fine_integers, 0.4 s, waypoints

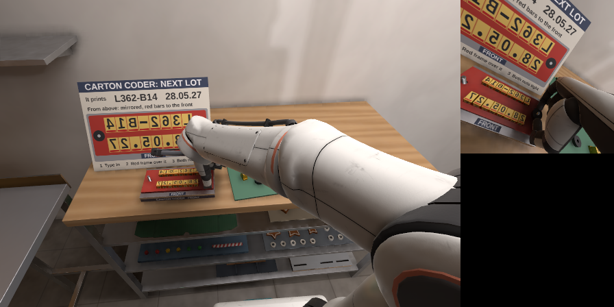R 510 190 33, -4 1 -100, 99 -14 -4, 9, tips 20 45 154, 25 88 155, 9 64 89, -15 61 80, -31 60 72. Base. Camera 23 151 593, 73 -5 -68, -7 -100 0
50962,18982,3271,-23444,-20401,385,920,1975,4548,15376,2498,8816,15529,941,6379,8879,-1465,6105,7957,-3126,5973,7233,0,0,0

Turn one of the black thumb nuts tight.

50963,19017,3297,-23550,-20299,369,998,1887,4392,15384,2502,8939,15523,940,6382,8868,-1499,6156,7919,-3062,5963,7233,0,0,0
